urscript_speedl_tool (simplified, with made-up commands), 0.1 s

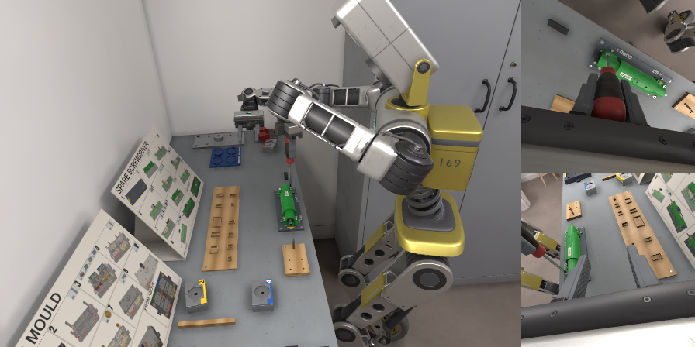R -83 566 1165, -5 47 -88, -100 0 5, 50. L 63 578 1072, 0 100 0, 30 0 -95, 29. Base. Camera 758, -4 52 85, 100 7 0

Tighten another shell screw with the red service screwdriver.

right: speedl(in_tool([0.000, 0.000, 0.000, 0.00, 0.00, 0.00]), a=5)
right: rq_move(138)
left: speedl(in_tool([0.001, 0.001, 0.004, 0.01, -0.03, 1.32]), a=5)
left: rq_move(204)
set_base([0.000, 0.000, 0.00])
